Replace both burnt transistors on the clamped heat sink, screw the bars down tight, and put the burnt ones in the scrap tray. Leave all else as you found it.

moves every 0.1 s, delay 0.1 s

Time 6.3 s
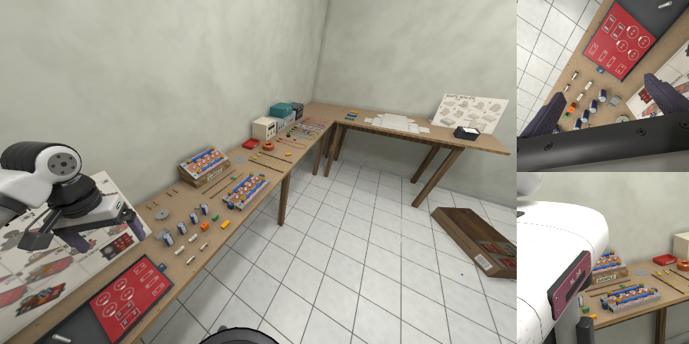C537 R412602308500600500403500474110e409570222

hold
B500499501
B502497502
B503493504
B505490507
B507486510
B509483512
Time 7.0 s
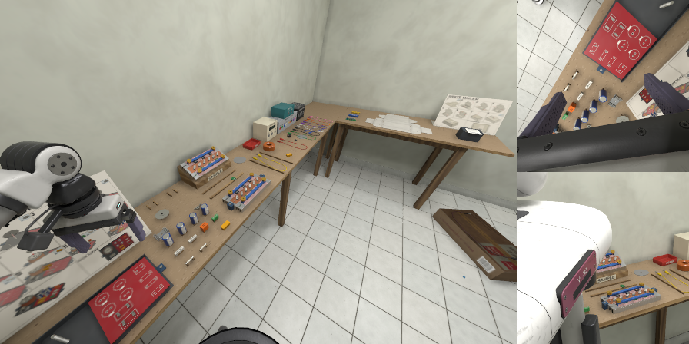C537 R412602308500600500403500474110e409570222

B510480514
B511477516
B513474518
B515471520
B516468522
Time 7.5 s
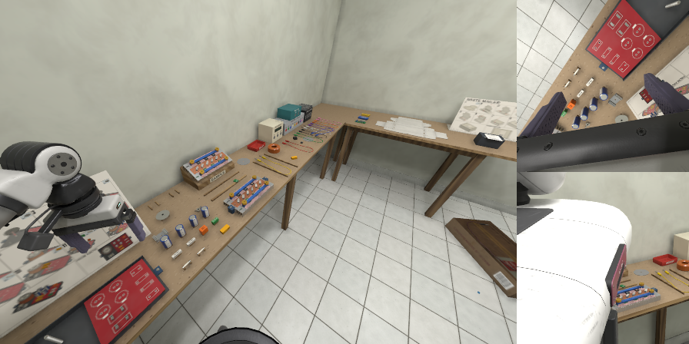C537 R412602308500600500403500474110e409570222

B518466524
B519464526
B520462527
B521459528
B522458529
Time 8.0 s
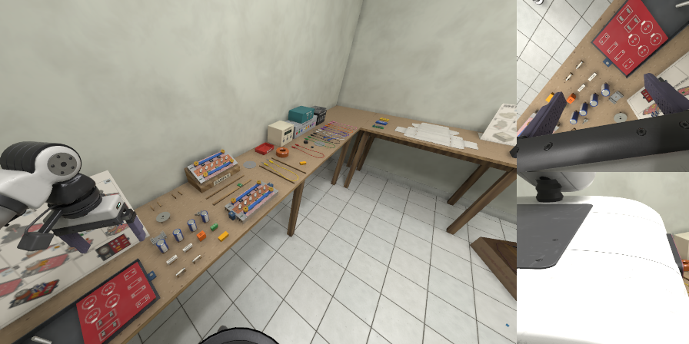C537 R412602308500600500403500474110e409570222

B522456531
B523455532
B524454532
B525454533
B525453533
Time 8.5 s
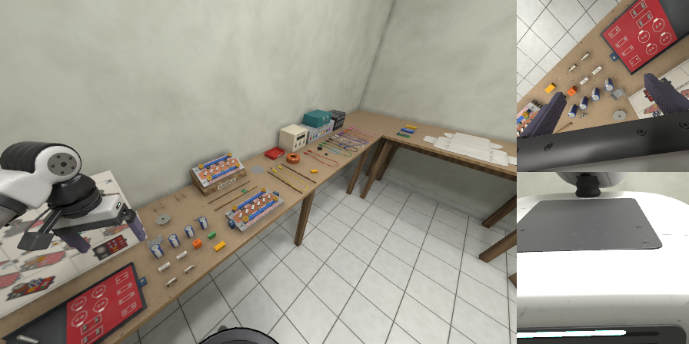C537 R412602308500600500403500474110e409570222

B525452534
B524452533
B524453533
B524454533
B525454533
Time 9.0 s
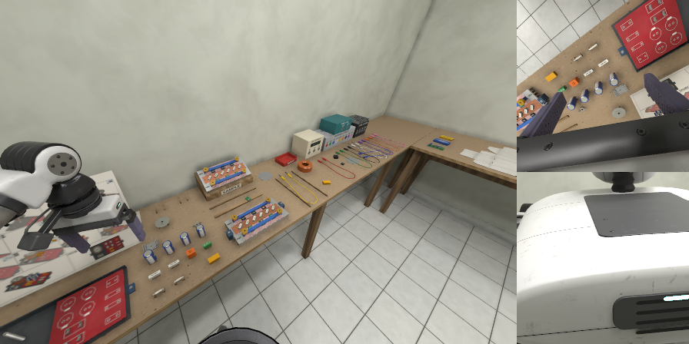C537 R412602308500600500403500474110e409570222

B524455532
B523456531
B522457530
B521459529
B520461527
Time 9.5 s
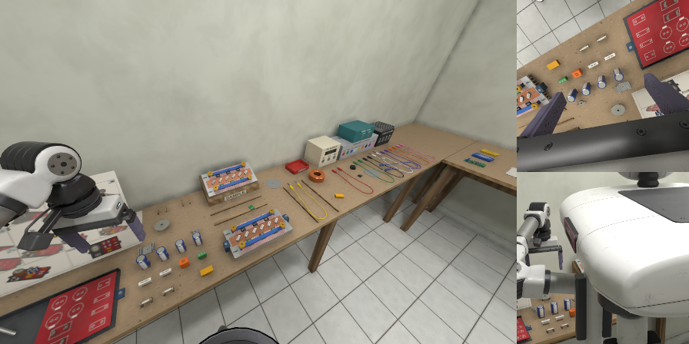C537 R412602308500600500403500474110e409570222

B519463526
B518465524
B517467523
B515470521
B514473519
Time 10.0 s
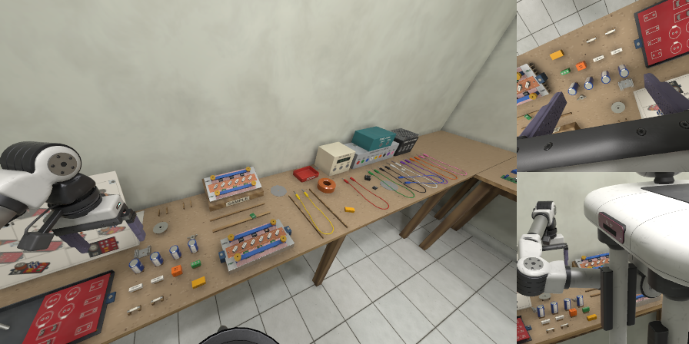C537 R412602308500600500403500474110e409570222

B512476517
B511479515
B509482512
B507485510
B505489508
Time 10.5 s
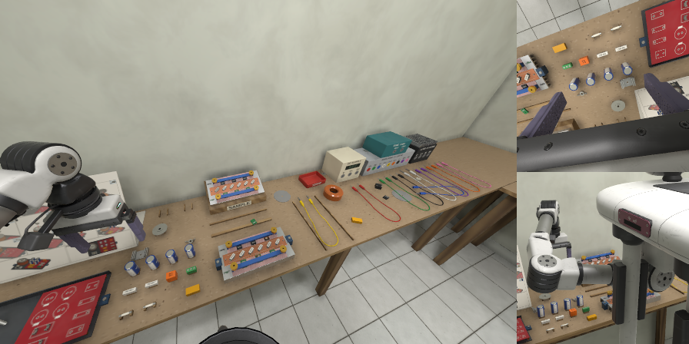C537 R412602308500600500403500474110e409570222

B504492506
hold
B501498501
B499497501
B499494504
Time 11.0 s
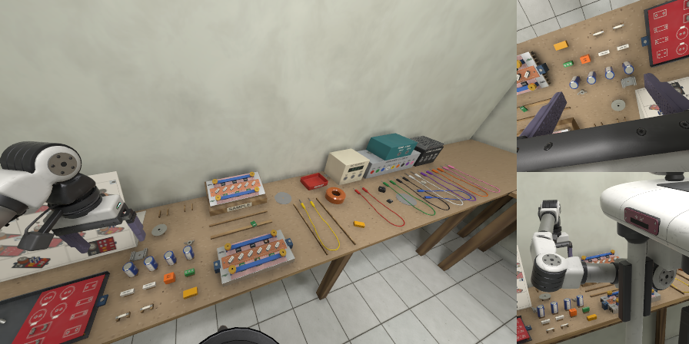C537 R412602308500600500403500474110e409570222

B498491506
B498488508
B497485510
B496482512
B495479514
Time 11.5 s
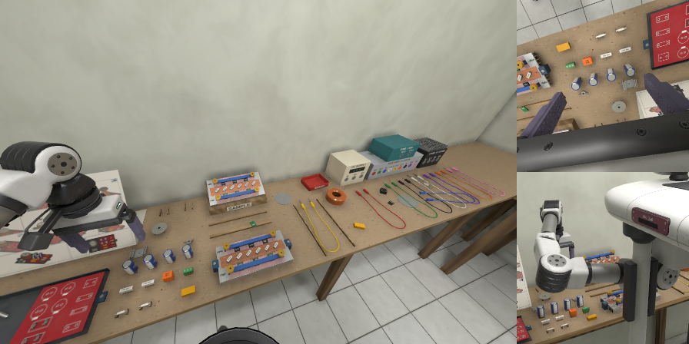C537 R412602308500600500403500474110e409570222

B495476516
B495473518
B494470520
B493468521
B493466523
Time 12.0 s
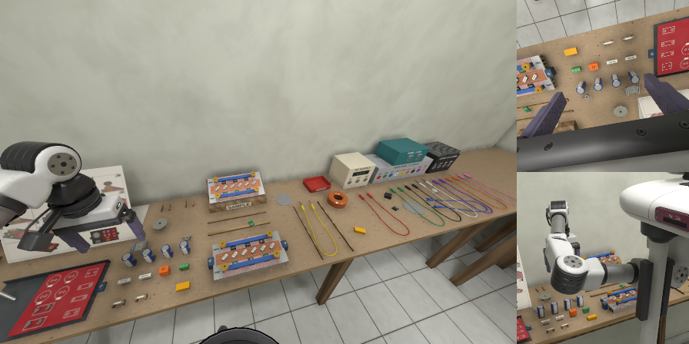C537 R412602308500600500403500474110e409570222

B493464524
B493461526
B492459527
B491458528
B491457529
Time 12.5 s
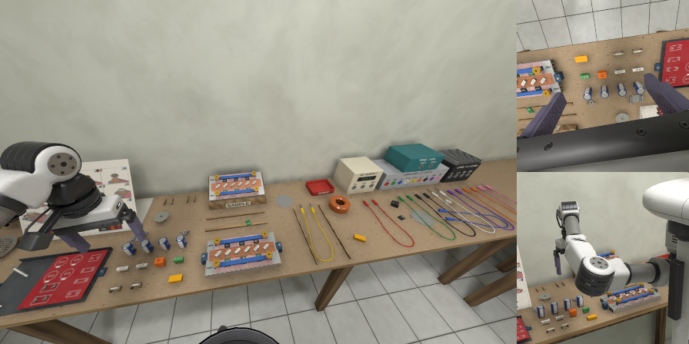C537 R412602308500600500403500474110e409570222

B491455530
B491453531
B491452531
B491452532
B491452532
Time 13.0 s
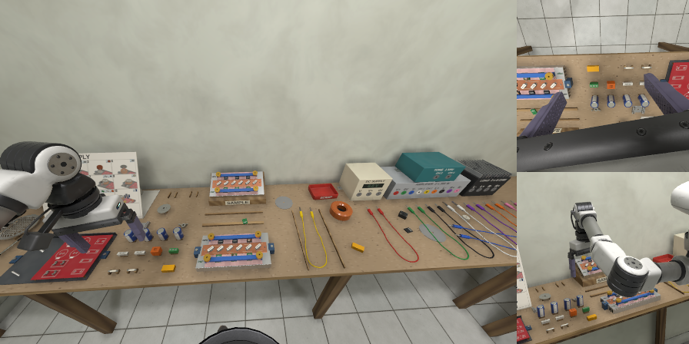C537 R412602308500600500403500474110e409570222

B491451532
B491451532
B491451533
B491452532
B491452532
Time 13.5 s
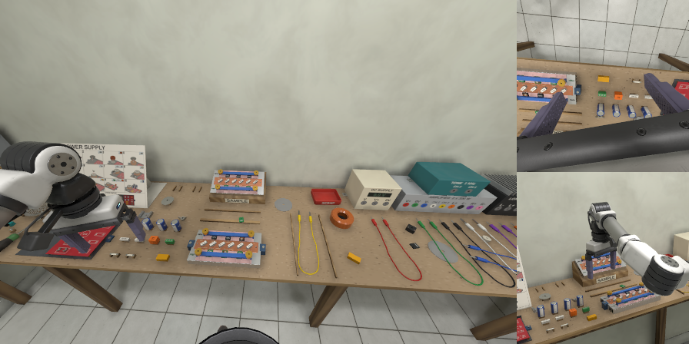C537 R412602308500600500403500474110e409570222

B491453531
B491454531
B491455530
B491457529
B491458528
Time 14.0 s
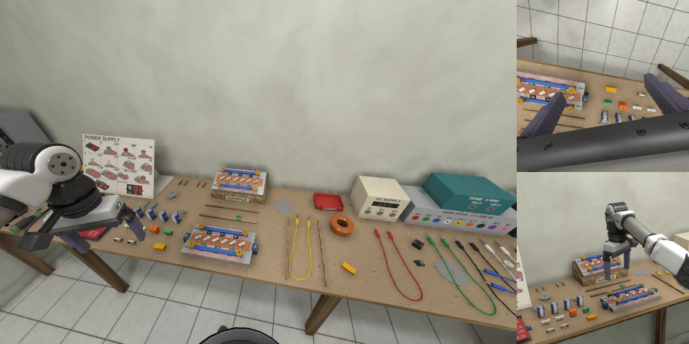C537 R412602308500600500403500474110e409570222

B492460526
B493461525
B493464524
B493466523
B493469521
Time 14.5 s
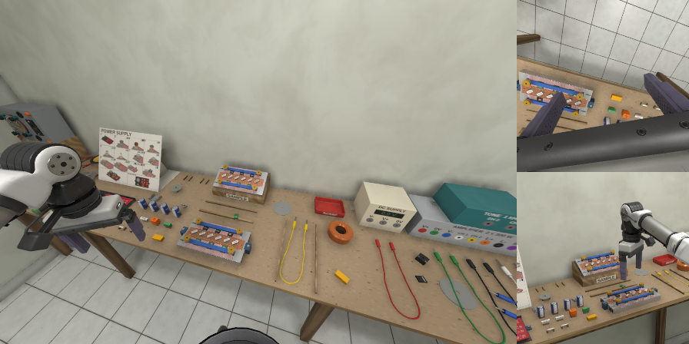C537 R412602308500600500403500474110e409570222

B494471519
B495474518
B496476516
B496479514
B496482511
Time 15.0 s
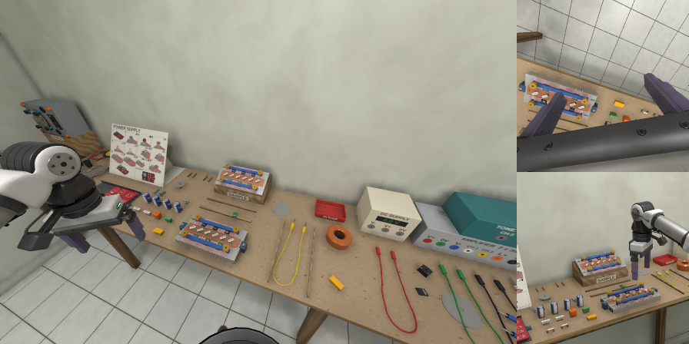C537 R412602308500600500403500474110e409570222

B496486509
B497489508
B498492506
B499495504
hold
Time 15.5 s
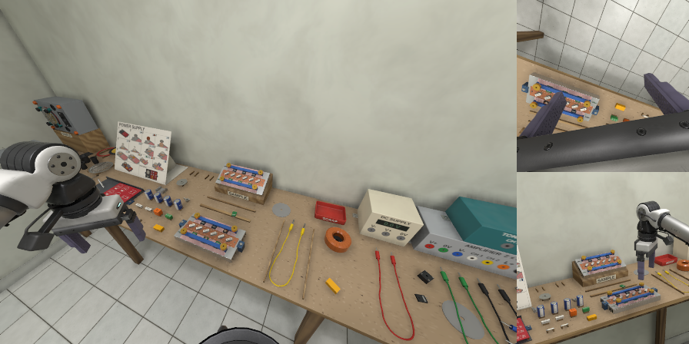C537 R412602308500600500403500474110e409570222

hold
hold
hold
R501500503500500500460
R505502516500502500460e500486513
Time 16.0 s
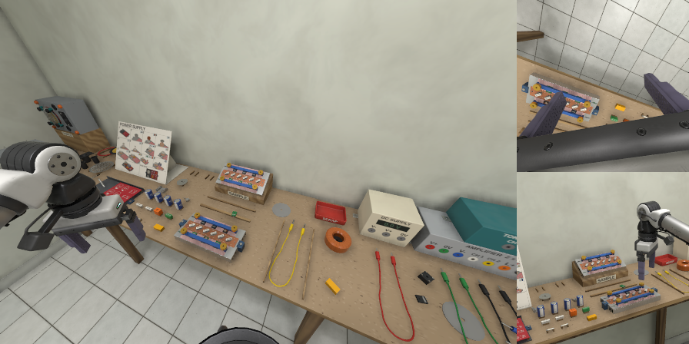C537 R412602308500600500403500474110e409570222

R510506532500504501460e499480525
R514512543500505501500e496487538
R515518547501506500460
R515525547501506500460
R515531544501506500468
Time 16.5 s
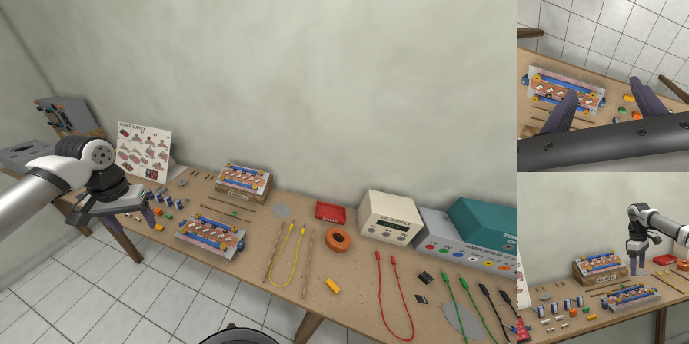C537 R417607324500600500402500480066e407565236

R513535541500506500500
R512539538500507500500
R511542534501507500500
R510545530501506500500
R508544524501505500500
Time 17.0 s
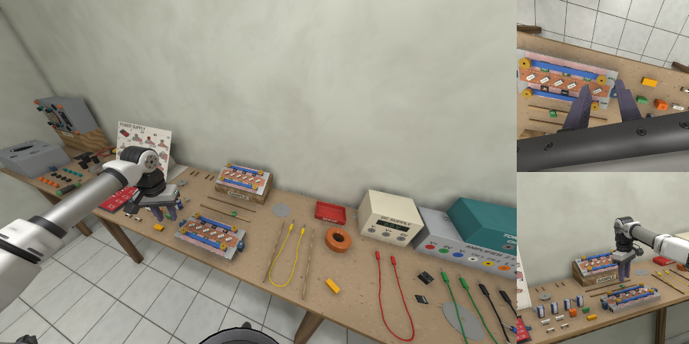C537 R423625344500600500400500492034e406574256

R505540519500505500500
R503525510
R501510504
hold
hold
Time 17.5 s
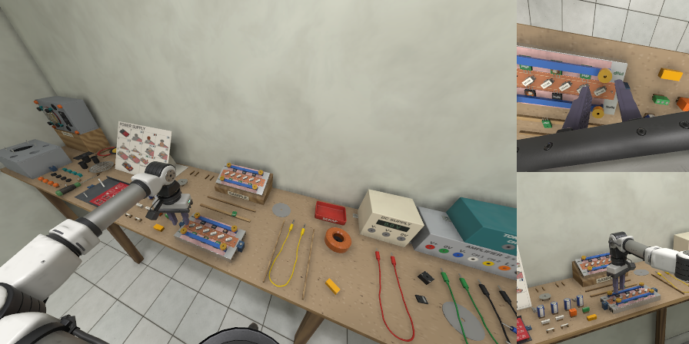C537 R426641352500600500400500498034e407582264

hold
R498515499
R497530499
R498534499
R499525500
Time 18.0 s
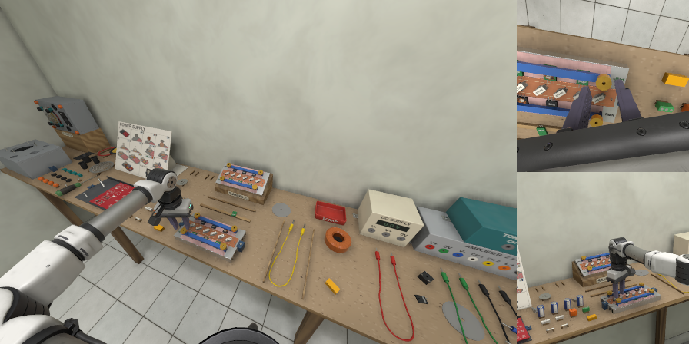C537 R425649352500600500400500498034e407584264

R500513500
R500505500
hold
R500500500500500500466
hold
hold
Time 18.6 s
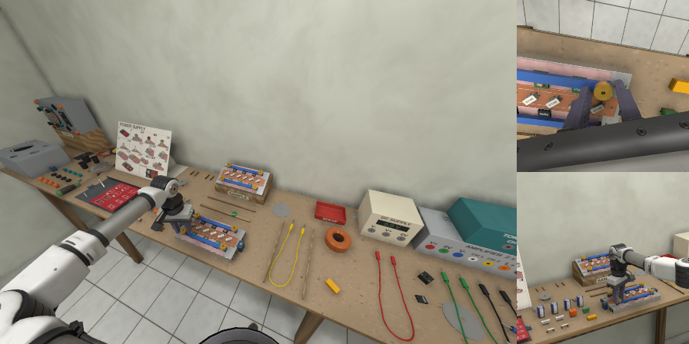C537 R425654352500600500400500498034e406588264

hold
hold
hold
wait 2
R500500500500478500500
R500500500500455500500
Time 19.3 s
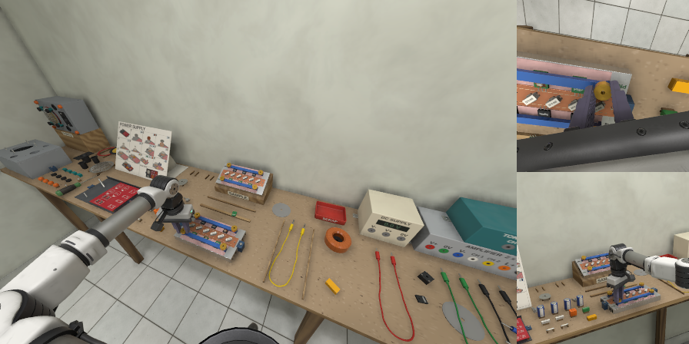C537 R425654352500600500400500497022e406588264

R500500500500442500500
R500500500500441500500e500502500
R500500500500441500500
R500500500500442500500
R500500500500442500500e500504499
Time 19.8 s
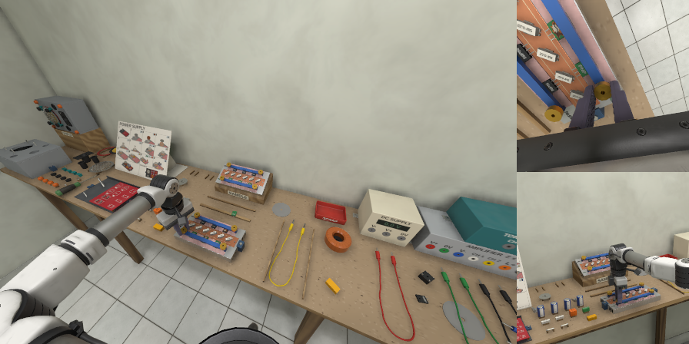C537 R425653352500600500449500414022e407587264

R500500500500442500500
R500500500500442500500
R500500500500442500500
R500500499500441500500
R500500499500441500500
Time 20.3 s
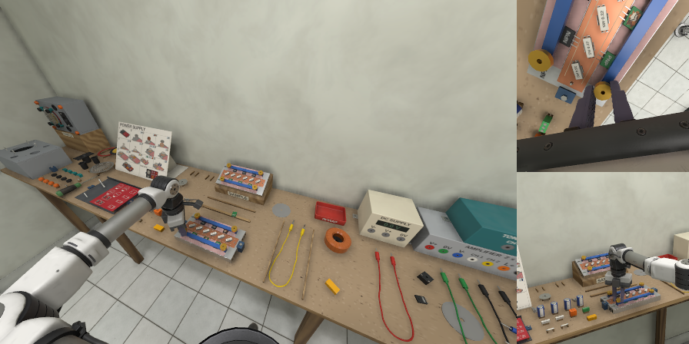C537 R425654352500600500546500411022e407590264

R500500499500442500500
R500500499500442500500e500506499
R500500499500441500500
R500500499500441500500
R500500499500442500500
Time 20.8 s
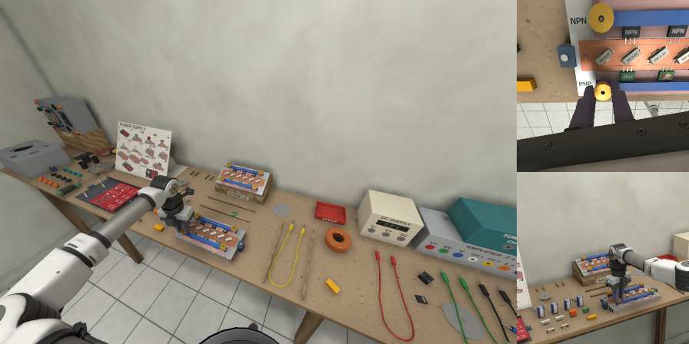C537 R425654352500600500600500494022e407591264

R500500499500442500500
R500500499500442500500
R500500499500442500500
R500500499500442500500e500505499
R500500499500441500500
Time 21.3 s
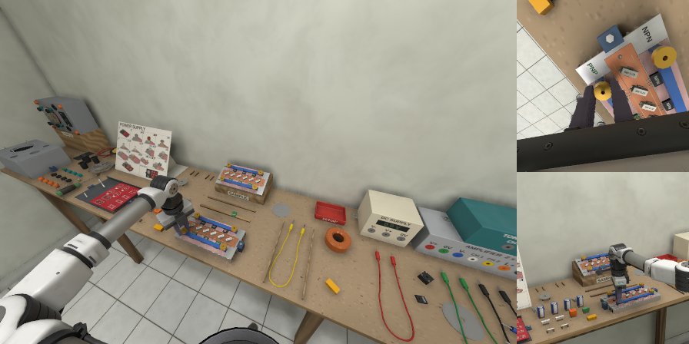C537 R425654352500600500558500582022e407591264

R501500499500441500500
R501500500500442500500
R501500500500442500500
R500500500500442500500e500506498
R500500500500442500500
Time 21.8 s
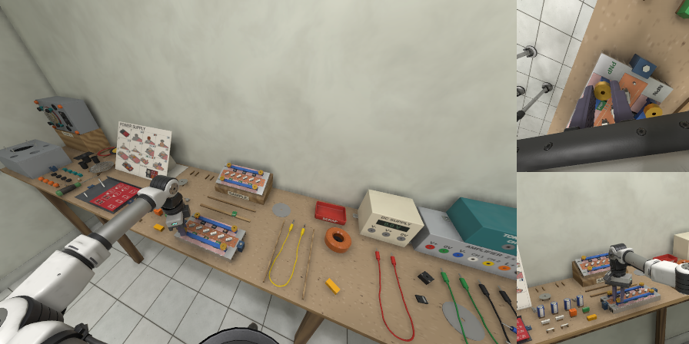C537 R425654352500600500460500592022e407593264

R500500500500445500510
R500500500501464500500
R500500500500485500500
hold
R500500500500500500500
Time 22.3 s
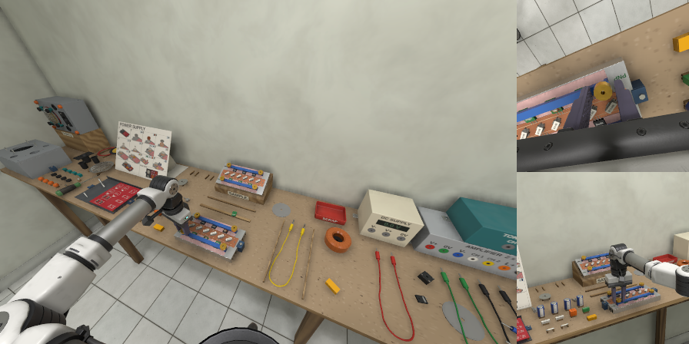C537 R425654352500600500414500550032e407594264

hold
hold
R501500500500522500500
R501500500500544500500
R500500500500555500500
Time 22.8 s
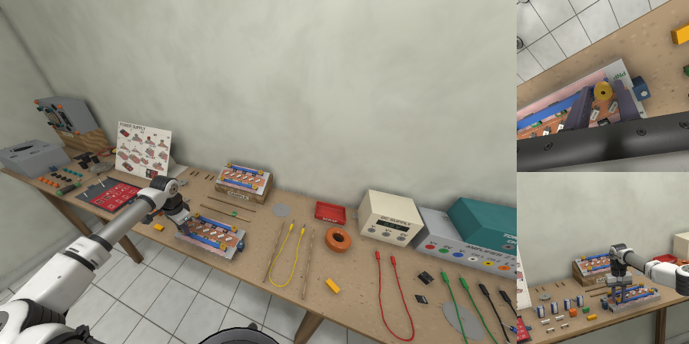C537 R425654352500600500425500566032e407594264

R500500500500556500500
R500500500500556500500e500499500
R500500500500556500500
R500500500500556500500
R500500500500556501500
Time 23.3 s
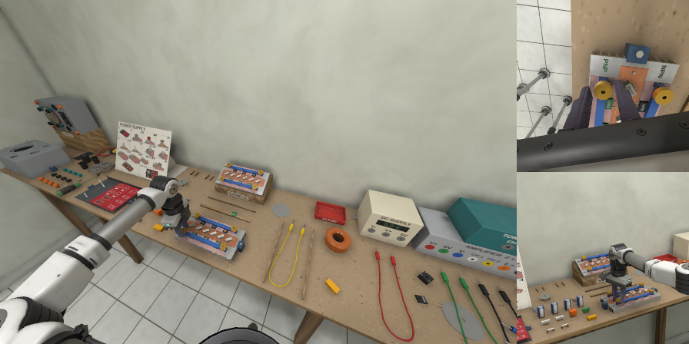C537 R425654352501600500513500599032e407593264

R500500500500556501500
R500500500500556500500
R500500500500556500500
R500500500500555500500e500501500
R500500500500555500500
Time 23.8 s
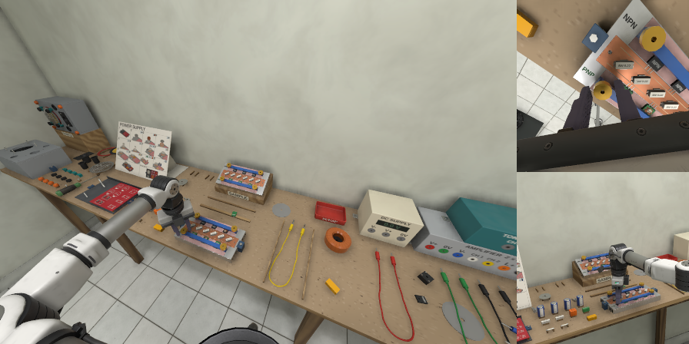C537 R425654352500600500590500544032e407590264

R500500500500556500500
R499500500500556500500
R500500500500556500500
R500500500500556500500
R500500500500556500500
